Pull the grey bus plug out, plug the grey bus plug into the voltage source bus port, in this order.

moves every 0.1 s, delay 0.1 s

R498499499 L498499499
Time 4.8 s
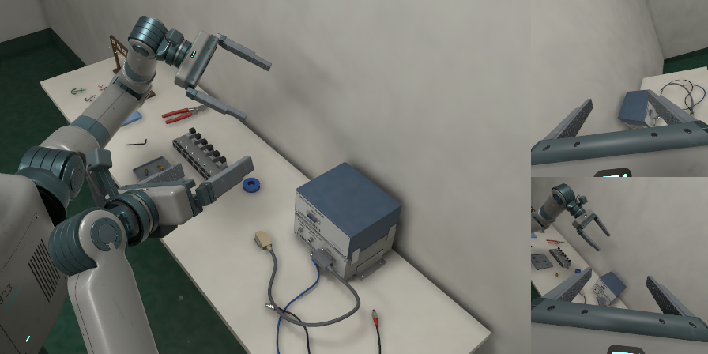C544 R481637406546531583586460467128e468673290 L497661494589540477460543419128e405698555

R498497499 L499496499
R498491499e500493500 L499491499e500492500
R499483499e500485500 L499482499e500484500
R499474499e500476500 L498473499e500475500
R498467498e500470501 L498466499e500468500
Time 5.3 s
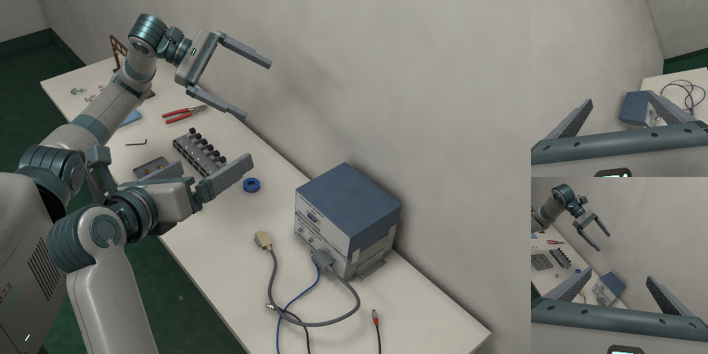C544 R481635406546531583586460467128e468671290 L497659494589540477460542419128e405696555

R498464498e500468501 L498464499e500465501
R498467499e500471501 L498467499e500467500
R499469499e500472501 L498469499e500470500
R499470499e501473501 L499470499e500471500
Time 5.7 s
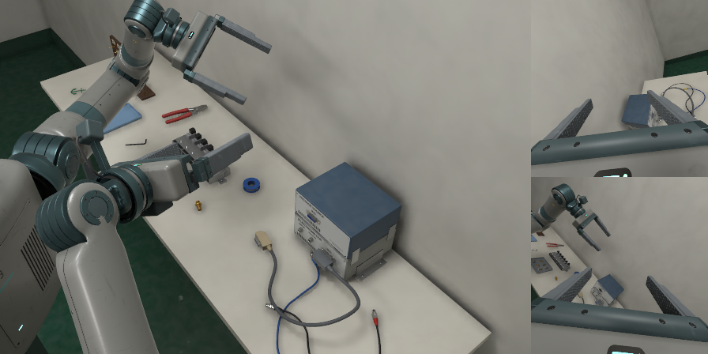C544 R481626405546531583586460467128e468661290 L497650494589540477460542419128e405686555

R499470499e500472501 L499469499e500471500
R498471499e500473500 L498470498e500472500
R498472499e500474500 L498472498e500473500
R498476498e500478500 L498476498e500478499
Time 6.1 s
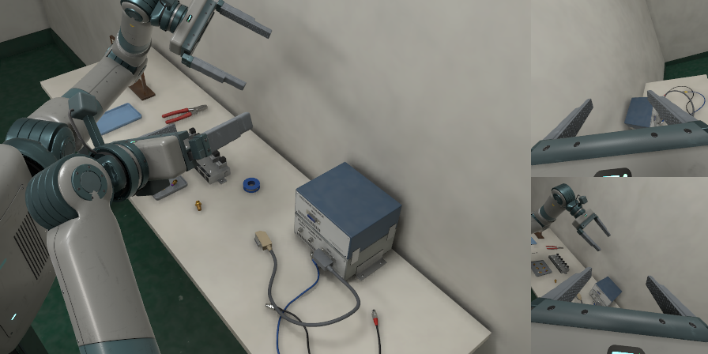C544 R481616406546531583586461467128e468652290 L497640494589540477460542419128e405676555

R498484498e500486499 L499484499e499485499
L499491499
hold
hold
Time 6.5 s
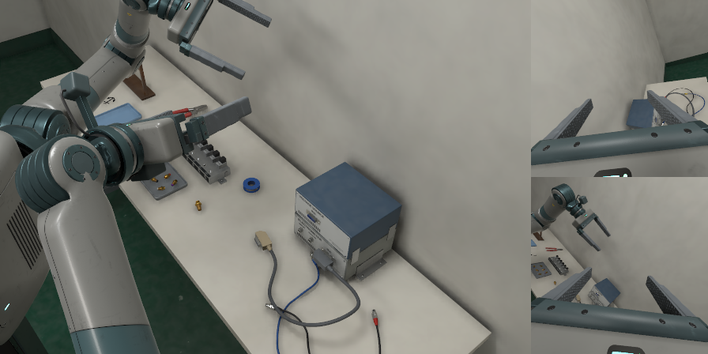C544 R481610405546531583586460467128e468646290 L497634494589540477460542419128e405671555

hold
L499500497498501501500
L500503493494501503500
L505512484485503508500
